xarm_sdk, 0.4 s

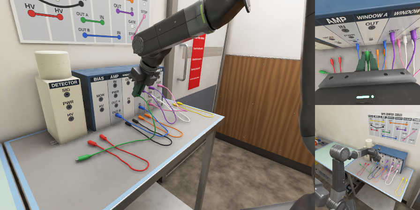R 415 -508 149, 30 -39 -87, -79 -61 0, 12. Base. Camera 450 134 345, -18 -92 -36, -98 18 3
arm.set_servo_cartesian([414.8, -507.6, 149.0, -179.9, -29.8, -52.4])
arm.set_gripper_position(95)
base.move(0.0, 0.0, 0.0)

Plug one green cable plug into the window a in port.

arm.set_servo_cartesian([407.6, -528.4, 96.9, -179.8, -30.2, -52.1])
arm.set_gripper_position(3)
base.move(0.0, 0.1, 0.0)
